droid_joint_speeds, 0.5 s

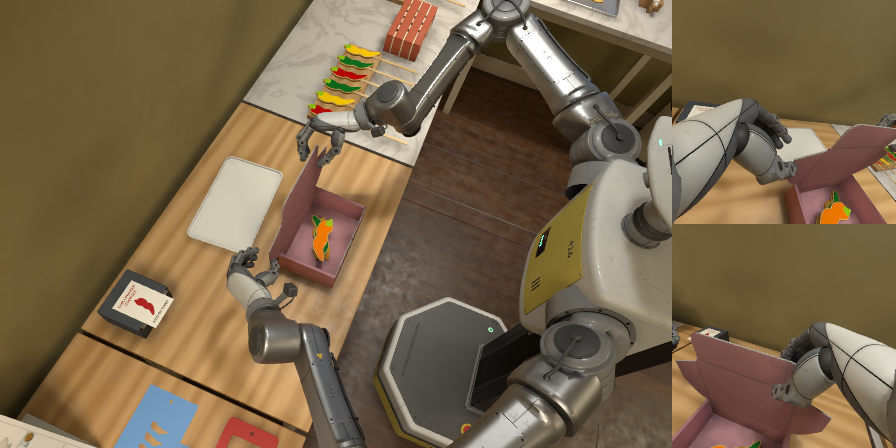R joints 88 62 -100 119 24 -39 123, 678 -75 258, 15 47 -87, 99 0 17, 26, tips 15 30 134, 25 72 135, 6 72 135, -11 72 131. L joints 59 74 -77 111 55 -8 95, 678 196 222, 0 -82 -57, -100 -1 0, 30, tips 15 -27 134, 25 -74 136, 6 -73 135, -11 -75 131. Torso joints 740. Base. Camera 469 557 1145, 9 -48 -87, -92 -37 11

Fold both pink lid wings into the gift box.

[-0.04, -0.03, 0.01, -0.02, -0.04, -0.02, 0.01, 0.89, 0.003, 0.011, 0.000, 0.000, -0.020, 0.000, 0.000, -0.019, 0.000, 0.000, -0.019, 0.000, 0.00, 0.00, 0.00, 0.00, 0.00, 0.00, 0.00, 0.71, 0.000, 0.000, 0.000, 0.000, 0.000, 0.000, 0.000, 0.000, 0.000, 0.000, 0.000, 0.000, 0.000, 0.000, 0.000, 0.000]
